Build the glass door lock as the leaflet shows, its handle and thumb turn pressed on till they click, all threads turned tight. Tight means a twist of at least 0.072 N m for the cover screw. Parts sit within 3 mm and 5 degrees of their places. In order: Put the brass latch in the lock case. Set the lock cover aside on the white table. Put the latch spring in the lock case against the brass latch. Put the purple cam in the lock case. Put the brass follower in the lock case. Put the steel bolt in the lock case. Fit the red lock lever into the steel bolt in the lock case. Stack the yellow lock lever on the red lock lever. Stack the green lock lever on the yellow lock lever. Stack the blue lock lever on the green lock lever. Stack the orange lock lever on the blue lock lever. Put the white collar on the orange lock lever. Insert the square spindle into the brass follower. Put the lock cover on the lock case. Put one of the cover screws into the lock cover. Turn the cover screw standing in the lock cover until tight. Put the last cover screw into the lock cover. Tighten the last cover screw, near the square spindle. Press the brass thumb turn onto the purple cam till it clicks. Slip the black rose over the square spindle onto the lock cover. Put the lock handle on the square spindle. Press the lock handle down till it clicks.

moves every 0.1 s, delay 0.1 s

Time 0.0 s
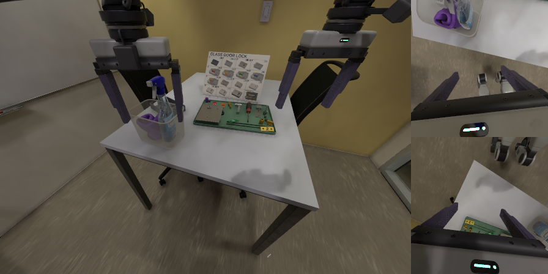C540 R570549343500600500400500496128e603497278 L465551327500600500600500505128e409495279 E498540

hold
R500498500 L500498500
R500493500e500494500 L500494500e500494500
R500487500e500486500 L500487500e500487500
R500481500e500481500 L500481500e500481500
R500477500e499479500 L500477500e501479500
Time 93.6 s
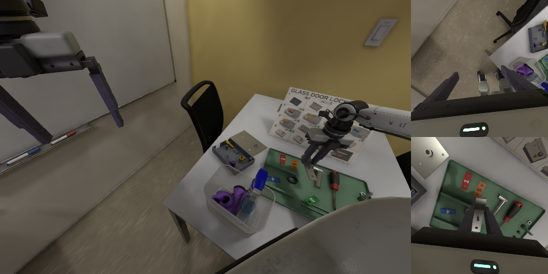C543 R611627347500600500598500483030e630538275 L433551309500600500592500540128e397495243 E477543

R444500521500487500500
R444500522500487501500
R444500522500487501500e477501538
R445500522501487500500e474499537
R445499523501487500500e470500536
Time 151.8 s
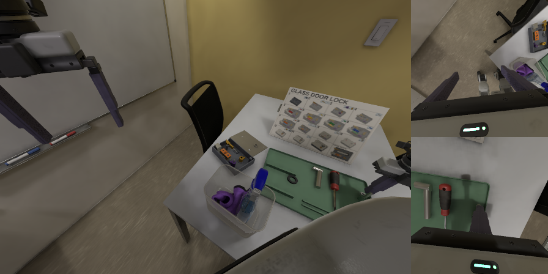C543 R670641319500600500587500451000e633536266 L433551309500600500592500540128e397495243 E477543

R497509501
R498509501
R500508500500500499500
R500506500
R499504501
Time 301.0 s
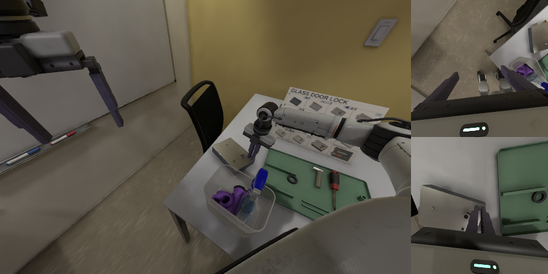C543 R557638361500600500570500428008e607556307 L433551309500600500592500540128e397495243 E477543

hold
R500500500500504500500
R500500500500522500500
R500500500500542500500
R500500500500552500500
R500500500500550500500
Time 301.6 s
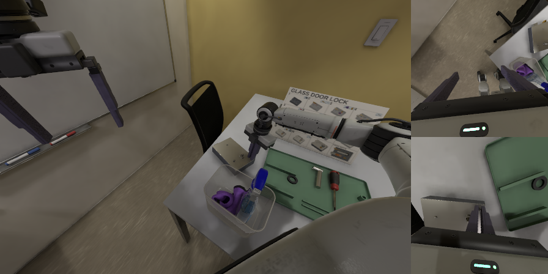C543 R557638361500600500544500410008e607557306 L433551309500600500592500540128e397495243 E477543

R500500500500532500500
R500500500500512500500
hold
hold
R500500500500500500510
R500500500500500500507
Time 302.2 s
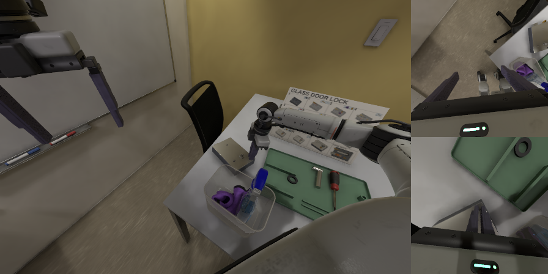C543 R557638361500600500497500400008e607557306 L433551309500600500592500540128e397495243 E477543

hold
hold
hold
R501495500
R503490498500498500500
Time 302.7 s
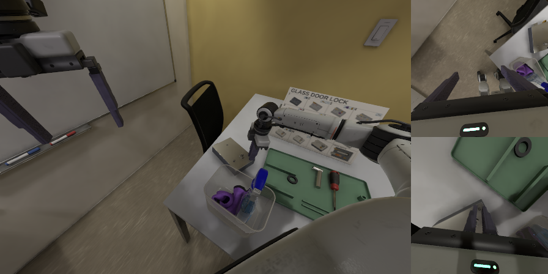C543 R557638361500600500497500400015e607557306 L433551309500600500592500540128e397495243 E477543

R510487492500493500500
R519487485500486500500
R532491476500478500503
R541496468500471500500
R546499464500467500500
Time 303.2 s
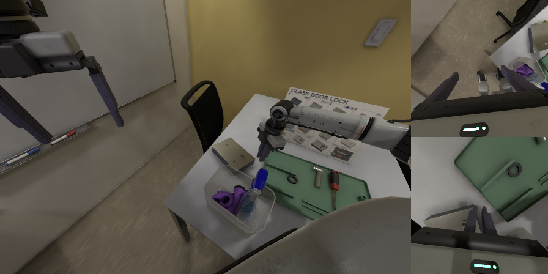C543 R567632353500600501523501403015e615552300 L433551309500600500592500540128e397495243 E477543

R547500463499466500500
R547500463499466500500
R547500464500465500500
R548500463500465500500e513466460
R548500463500465500500e509469460
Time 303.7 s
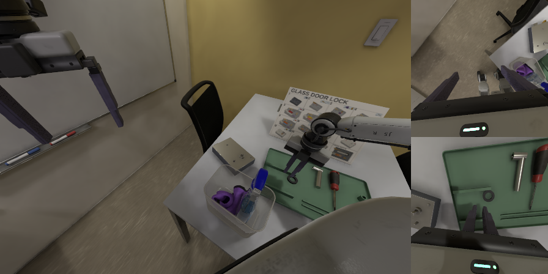C543 R593632333500600501577500436018e629533278 L433551309500600500592500540128e397495243 E477543

R547500463500466500500
R547501463499466500500
R547501464499465500500
R548500464500465499500e498481468
R548500463500465499500e498487468
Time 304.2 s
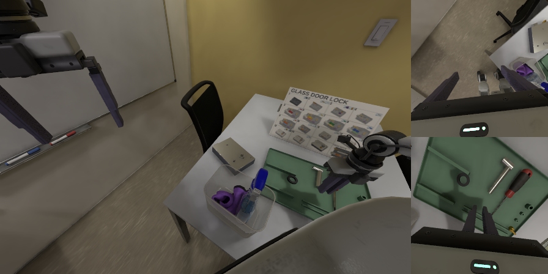C543 R619632313500600500600500495018e632517259 L433551309500600500592500540128e397495243 E477543

R548500463500465500500e498492469
R548501464500465500500e498496471
R546501465500466499500e498501473
R539504469500470499500e499506478
R531507476499477500500
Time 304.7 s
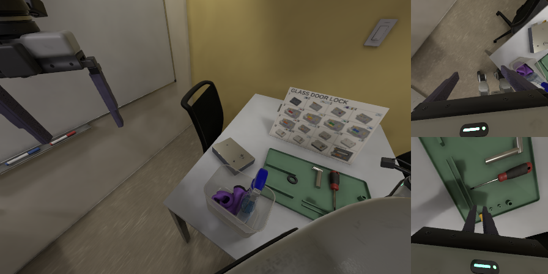C543 R645633294500600501584500554018e631513242 L433551309500600500592500540128e397495243 E477543

R519508486499486500500
R508508494500493499500
R502505498500497499500
hold
hold
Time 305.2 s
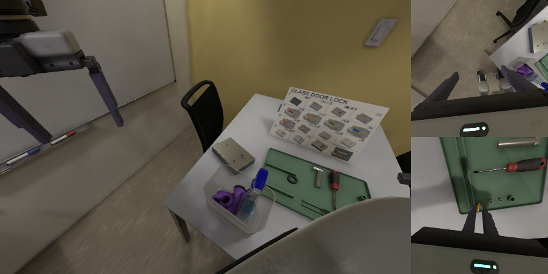C543 R652636288500600500572500569018e631517238 L433550309500600500592500540128e397494243 E477543

R500503499
R500506499500501500500
R500510499
R500513499
R500513499
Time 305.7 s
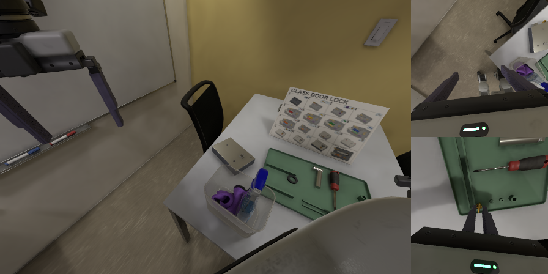C543 R652639288500600500573500568018e631518239 L433550309500600500592500540128e397494243 E477543

R500511500
R500508499
R499505500500500500483
R500502500
hold
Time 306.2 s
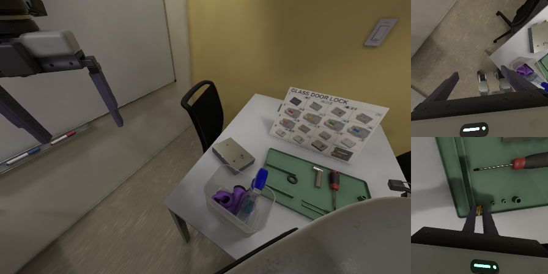C543 R651644288500600500573500569018e632520241 L433550309500600500592500540128e397495243 E477543

hold
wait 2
R500499500
R500494500
R499488500
R495481502
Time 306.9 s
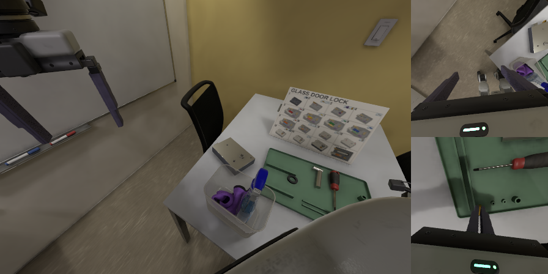C543 R652643288500600500573500568006e632519241 L433550309500600500592500540128e397494243 E477543

R488477507500501500500e496489493
R475481514e497489500
R463487521499502500500e498489510
R453493527e500493518
R448496529500502501500e502500521
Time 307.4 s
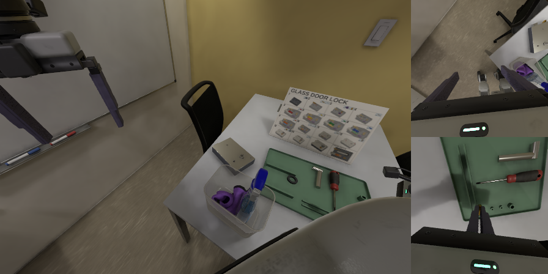C543 R642633293501600500574500567006e630513241 L433551309500600500592500540128e397495244 E477543

R446496530500502501500e503504523
R446496530500502501500e503508527
R445497531500502500500e504514528
R446497531500503500500e504520530
R446496531501503501500
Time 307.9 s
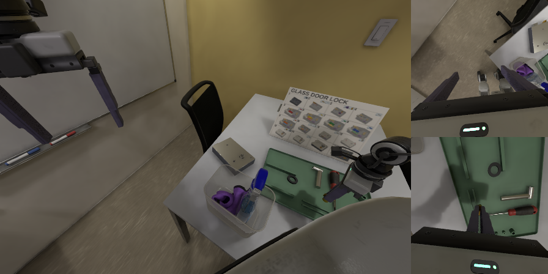C543 R613631309501600499576500565006e632517255 L433551309500600500592500540128e397495243 E477543

R446496530501502501500
R446496530500502500500
R447496531500502500500
R447497531500502501500
R446497531501502501500
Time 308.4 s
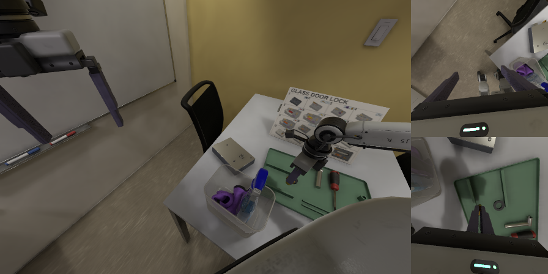C543 R583629326501600500579500561006e630532276 L433550309500600500592500540128e397494243 E477543

R446496531501502500500
R447496531500502500500
R446496531500502500500e463526544
R447497529501502500500
R455500525501502500500
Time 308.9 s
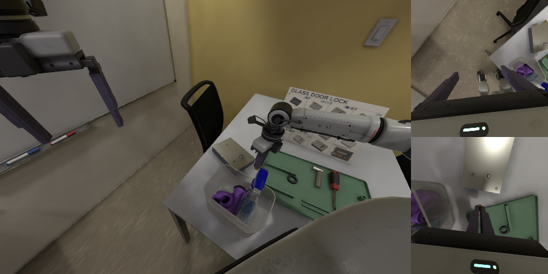C543 R554627342500600499581500558006e615550300 L433551309500600500592500540128e397494243 E477543

R465505520
R478507513
R490507506
R497505501
hold
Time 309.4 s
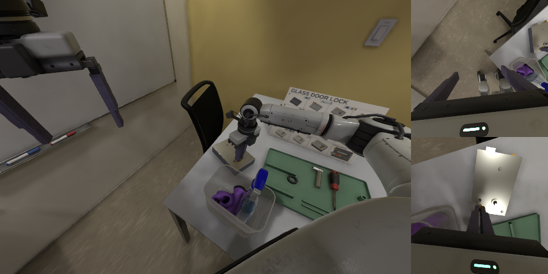C543 R537629352500600500582500557006e600557311 L433551309500600500592500540128e397495243 E477543

R500500500
hold
R500500500500501500500
R499500501
R498500503
R497500504
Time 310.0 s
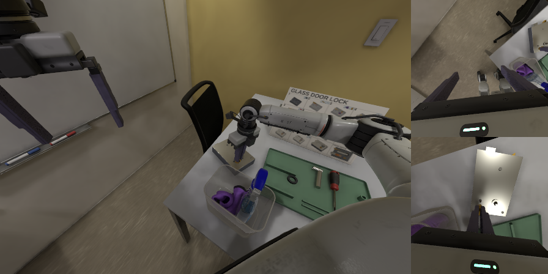C543 R537630352500600500583500556006e600557311 L433551309500600500592500540128e397495243 E477543

R497500504
R497500504
R497500505
R497500505
R497500504
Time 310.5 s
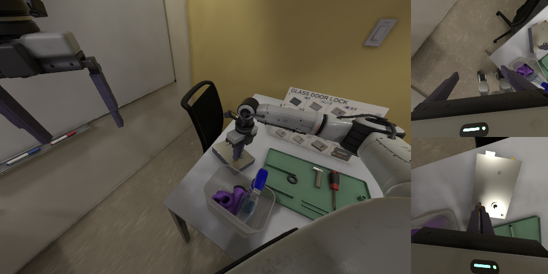C543 R535630354500600500583500556006e598558313 L433551309500600500592500540128e397495243 E477543

R498501503501500500500
R499502503
R499504501
R499505500
R500505500
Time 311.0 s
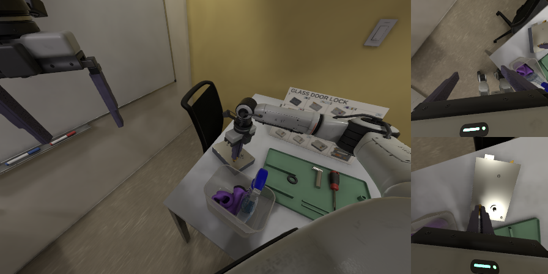C543 R534631356500600500583500556006e597558313 L433551309500600500592500540128e397495243 E477543

R499505501
R499505501
R499505501
R499505501
R499504501
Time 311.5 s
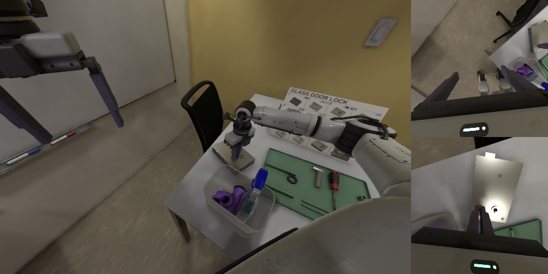C543 R534634355501600500583499556006e596559313 L433551309500600500592500540128e397495243 E477543

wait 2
R499506501
R499508501
R499511501
R499514501
R500516501
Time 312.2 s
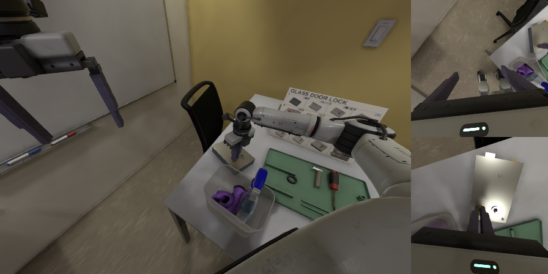C543 R534634356501600501583499556006e596560314 L433551309500600500592500540128e397495244 E477543

R500518501
hold
hold
R499519501
R499521501
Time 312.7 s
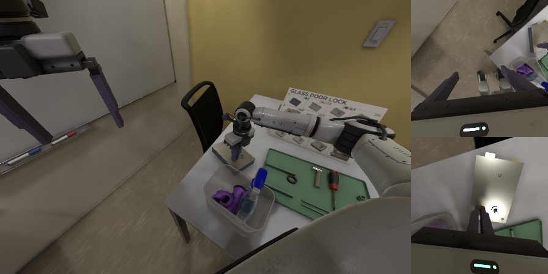C543 R534634356501600501583499556006e596560314 L433551309500600500592500540128e397495244 E477543

R499521501
R500522501
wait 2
R500520501
R500517501
R500513500
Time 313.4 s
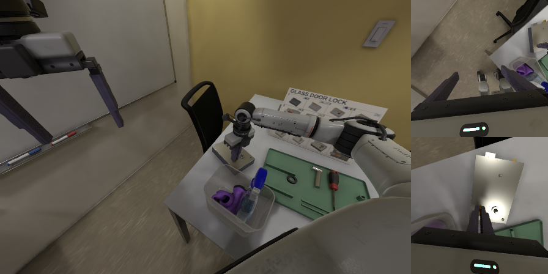C543 R534635357500600501583499556006e596560314 L433551309500600501592500540128e397495245 E477543

R500509500
R499504500
R499500501
R499497501
R499496501
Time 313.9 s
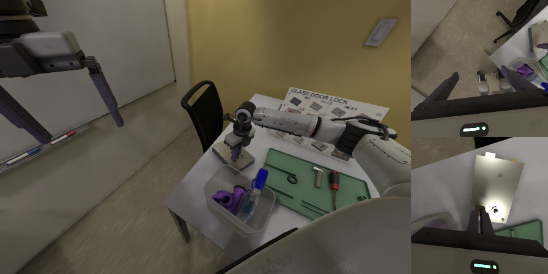C543 R534634355500600501583499556006e596560313 L433550309500600500592500540128e397495243 E477543

R499495501
hold
hold
R500499500500500500500
hold
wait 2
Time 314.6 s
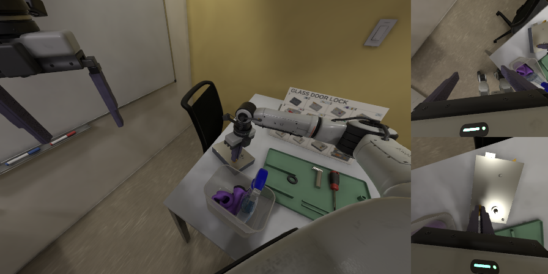C543 R534635355500600501583500556006e597560313 L433551309500600500592500540128e397495243 E477543

R500500500500500500500
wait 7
R500500500500500500510
R500500500500500500507
hold
hold
hold
hold
R500500500
R500493500
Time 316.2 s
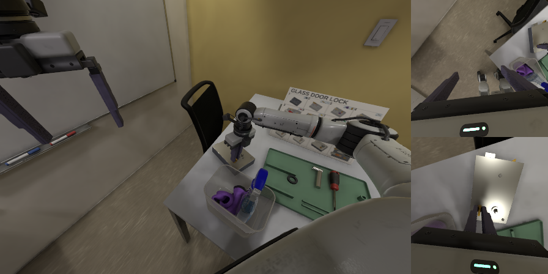C543 R534635356500600501583500556013e597560313 L433551309500600500592500540128e397495243 E477543

R501485500499501500540
R508482498499503500540
R518483494499505500540
R533489490500510500540
R547497486500515500535
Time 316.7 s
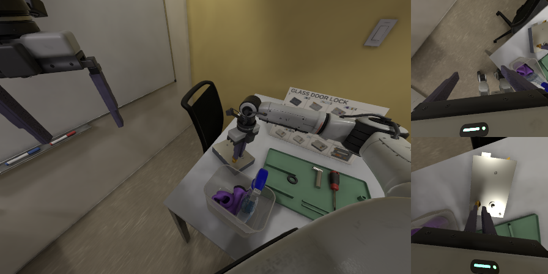C543 R538628354500600500585500552019e600557311 L433551309500600500592500540128e397495243 E477543

R556504484499517500500
R558505483499518500500
R559506483500518500500
R560506482500518500500
R560506482499519500500
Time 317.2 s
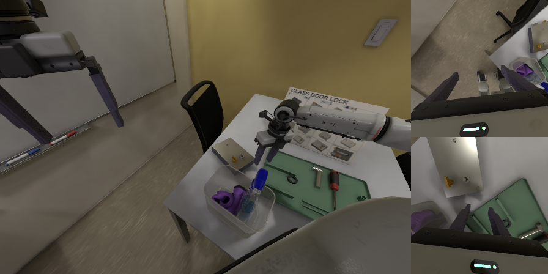C543 R567629346500600501597500524054e620547294 L433551309500600500592500540128e397495243 E477543

R559506483499518499500
R554508485500516499500
R546512487500514500500
R531517491500510500500
R516522495500505500500
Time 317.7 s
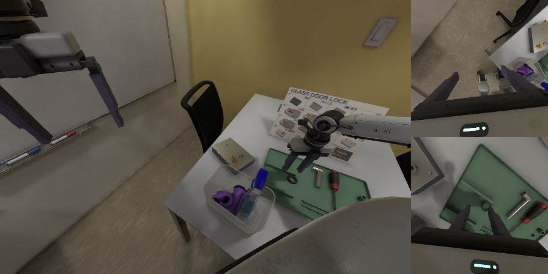C543 R597633338500600500600500492054e629533278 L433551309500600500592500540128e397495243 E477543

R506520498
R502514500
R500507501500500499500
hold
hold
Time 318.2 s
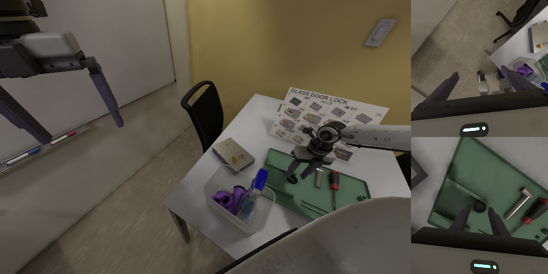C543 R602641337500600500599500487054e629534279 L433551309500600500592500540128e397495243 E477543

hold
R500504499
R500508499
R500513499500501500500
R500514499
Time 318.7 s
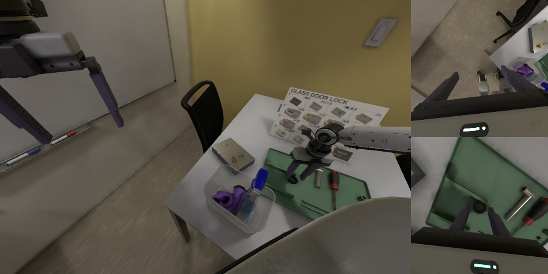C543 R602644336500600500599500487054e629535279 L433551309500600500592500540128e397495243 E477543

R500511499
R500507500500500500480
hold
R500501500
hold
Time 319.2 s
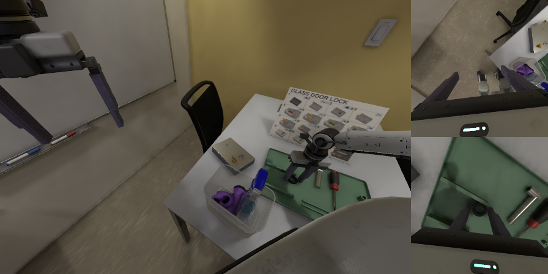C543 R602648336500600500599500486054e628537281 L433551309500600500592500540128e397495243 E477543

hold
hold
R500499500
R500495500
R500489500
R500480500
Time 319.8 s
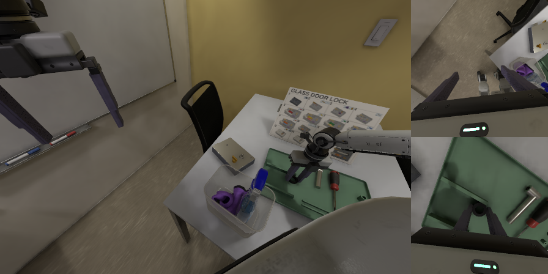C543 R602647336500600500599500487042e628536281 L433551309500600500592500540128e397495243 E477543

R499473501
R494471503
R487472506
R475479512
R462486518499501500500
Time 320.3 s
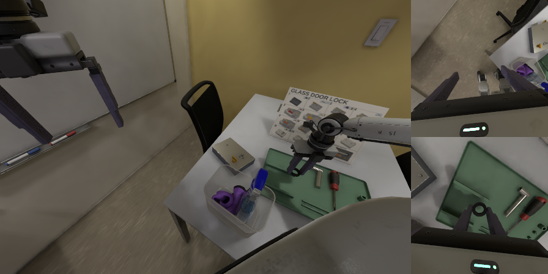C543 R598633338500600500599500486042e629532278 L433551309500600500592500540128e397495243 E477543

R453491523499502500500
R449493526
R447495526501501500500e476527537
R446495526501502500500
R447493526
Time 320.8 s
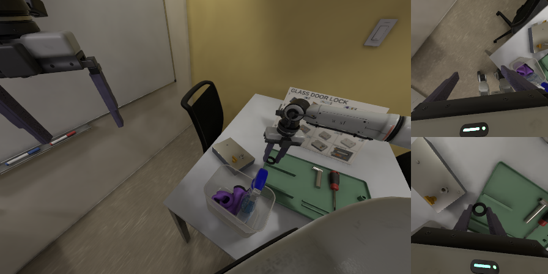C543 R571628351500600500599500484042e621546293 L433551309500600500592500540128e397495243 E477543

R448495524500501500500
R454499522
R462505518501501500500
R476513512501501501500
R489518506
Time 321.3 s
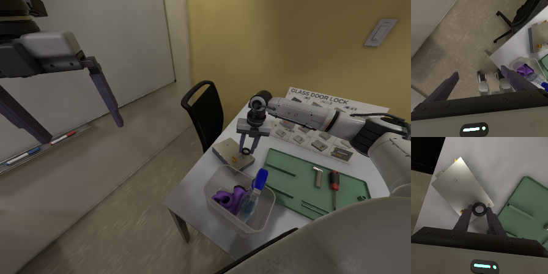C543 R547628362500600500598500482042e602556310 L433551309500600500592500540128e397495243 E477543

R497517502
R499512500
R500506500
R500502500
hold
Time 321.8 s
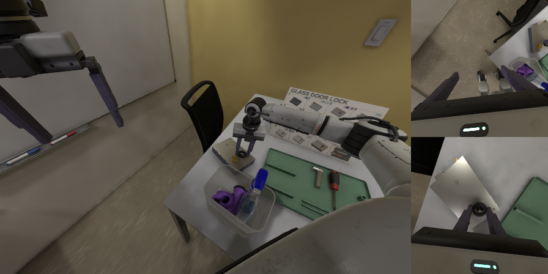C543 R545634363500600500598500481042e599559311 L433551309500600500592500540128e397495243 E477543

hold
R500501500
R500502499500500499500
R500503499
R500504499
R500505500
R500506500
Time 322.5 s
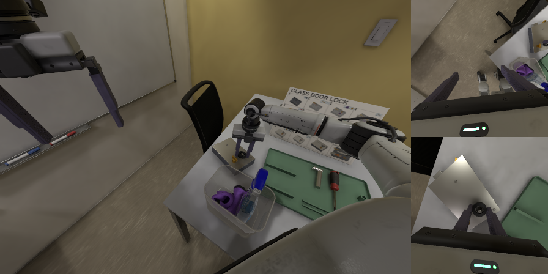C543 R545636363501600500598499481042e599559311 L433551309500600500592500540128e397495243 E477543

R500505500
R500504500
hold
R500501500
hold
